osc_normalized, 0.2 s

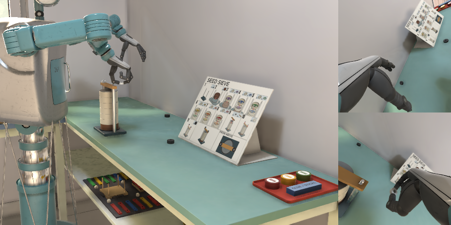R 399 54 1013, -1 0 -100, 96 29 -1, 7, tips 18 31 106, 18 61 108, 6 44 63. L 410 400 1099, 0 0 -100, -100 0 0, 96, tips 15 12 123, 24 -106 124, 7 -106 125. Base. Camera 647 -1715 1273, -2 98 -21, 100 2 0

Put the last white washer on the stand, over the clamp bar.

[-0.137, 0.192, 0.047, 0.000, -0.002, 0.175, 1.00, 0.000, 0.000, 0.000, 0.000, 0.000, 0.000, 0.000, 0.000, 0.000, 0.000, 0.000, 0.000, 0.000, 0.000, 0.000, -1.00, 0.000, 0.000, 0.000, 0.000, 0.000, 0.000, 0.000, 0.000, 0.000, 0.000, 0.000, 0.000]
